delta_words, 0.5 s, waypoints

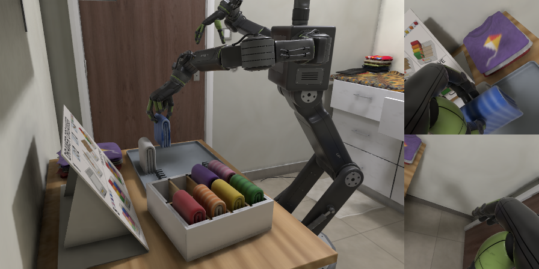R 39 63 1506, 0 100 0, -100 0 -7, 96, tips 15 -12 123, 21 106 124, 4 106 125, -13 107 122, -28 104 102. L -145 312 1092, -1 100 1, 92 1 40, 28, tips 15 -25 124, 24 -68 125, 6 -68 125, -10 -42 56, -22 -41 51. Base. Camera 488, 0 32 95, 100 0 0

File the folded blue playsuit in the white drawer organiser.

R near 1 tipaway 0 L right 35 up 27 near 110 ccw 2 close 15t501489497i500505499m500505498r500499499l500500500 B500500500
